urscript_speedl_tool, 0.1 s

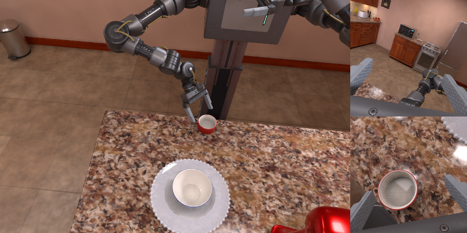R 157 843 725, 43 77 -47, -72 -3 -70, 110. L 214 346 757, -97 7 -23, -24 -12 96, 110. Camera 956, 3 77 64, 100 -4 0

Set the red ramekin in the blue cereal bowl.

speedl(in_tool([-0.047, -0.070, -0.031, 0.09, 0.02, -0.04]), a=5) # right
rq_move(0) # right
speedl(in_tool([0.000, 0.000, 0.000, 0.00, 0.00, 0.00]), a=5) # left
rq_move(0) # left
